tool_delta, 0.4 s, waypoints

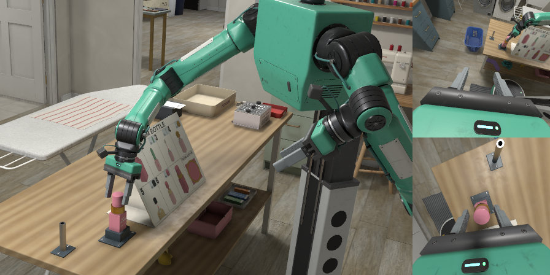R -221 775 1432, -15 97 -21, -83 0 55, 60. L 197 432 1014, -69 68 25, 33 0 94, 60. Camera 923, 3 36 93, 100 -7 0

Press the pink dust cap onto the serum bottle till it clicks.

R505499445500500500500 L500500500500500500500
